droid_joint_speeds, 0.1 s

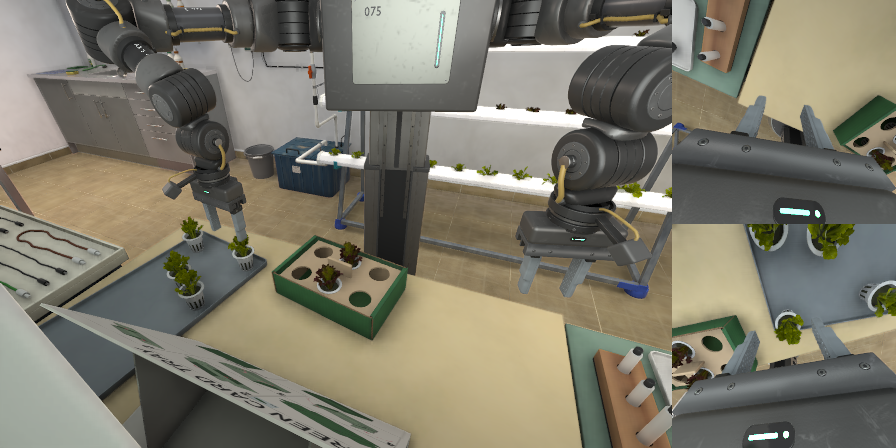R joints 98 52 -124 123 -64 -11 -3, 403 -349 136, 0 0 -100, -34 -94 0, 74. L joints 96 33 -112 102 -71 1 -19, 514 254 169, 0 1 -100, 4 -100 -1, 50. Torso joints 826. Base. Camera 926 27 533, -81 -20 -55, -21 98 -4

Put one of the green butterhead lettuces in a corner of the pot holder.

[-0.21, 0.01, -0.01, 0.11, 0.07, -0.26, 0.67, 0.36, 0.00, -0.01, 0.00, 0.00, 0.00, 0.00, 0.01, 0.55, 0.000, 0.000, 0.000, 0.00]
